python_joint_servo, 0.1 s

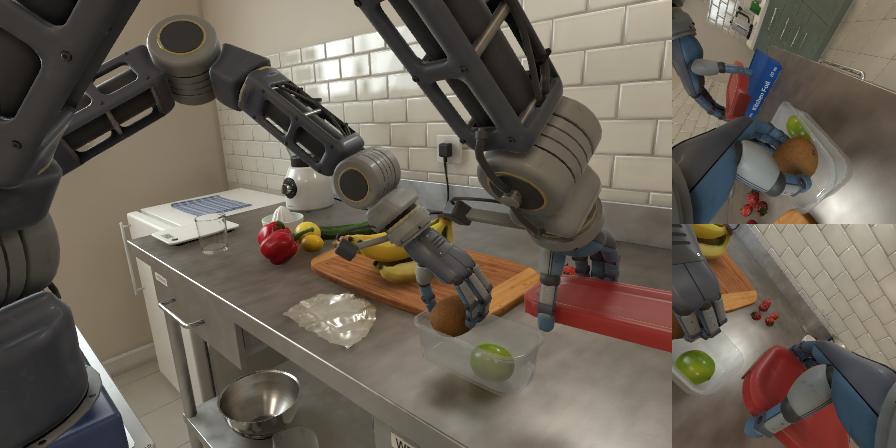R joints -119 -41 -148 106 53 10 -94, 697 -398 135, 9 3 -100, 100 3 9, 81, tips 13 -11 102, 18 95 100, 4 94 103, -10 95 99. L joints -3 60 47 92 -60 13 -14, 692 -248 75, 25 2 -97, -9 100 0, 47, tips 12 -9 105, 18 -68 105, 3 -71 106, -11 -68 102. Torso joints 638. Camera 224 -598 370, 60 75 -27, 76 -64 -8
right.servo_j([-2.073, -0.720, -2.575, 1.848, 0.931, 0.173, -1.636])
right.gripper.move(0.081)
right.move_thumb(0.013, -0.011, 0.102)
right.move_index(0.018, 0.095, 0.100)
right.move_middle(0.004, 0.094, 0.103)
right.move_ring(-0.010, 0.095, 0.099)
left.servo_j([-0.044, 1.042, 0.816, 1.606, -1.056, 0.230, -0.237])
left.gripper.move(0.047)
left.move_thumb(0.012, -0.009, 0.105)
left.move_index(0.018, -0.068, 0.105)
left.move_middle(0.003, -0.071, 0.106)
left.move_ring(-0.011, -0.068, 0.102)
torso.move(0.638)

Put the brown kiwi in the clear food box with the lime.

right.gripper.move(0.078)
right.move_thumb(0.013, 0.037, 0.101)
right.move_index(0.017, 0.060, 0.104)
right.move_middle(0.004, 0.070, 0.105)
right.move_ring(-0.010, 0.085, 0.102)
left.servo_j([-0.078, 1.063, 0.754, 1.600, -1.076, 0.174, -0.213])
left.gripper.move(0.032)
left.move_thumb(0.012, -0.021, 0.104)
left.move_index(0.017, -0.063, 0.105)
left.move_middle(0.003, -0.067, 0.105)
left.move_ring(-0.010, -0.067, 0.102)
